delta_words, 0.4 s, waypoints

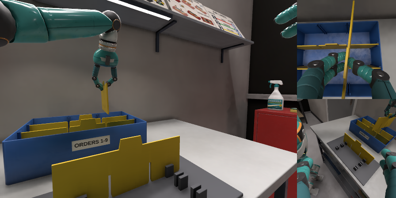R 193 -82 127, -82 52 25, 16 -20 97, 126, tips 0 -75 146, 12 74 147, -12 74 147. L -187 -15 557, -25 89 38, 89 6 45, 0, tips 0 8 145, 12 -6 147, -12 -6 146. Base. Camera 236, 0 7 100, 100 0 0

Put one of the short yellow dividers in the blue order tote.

R right 0 L left 8 down 13 away 16 ccw 6t500473483i500527484m500522488 B500500500
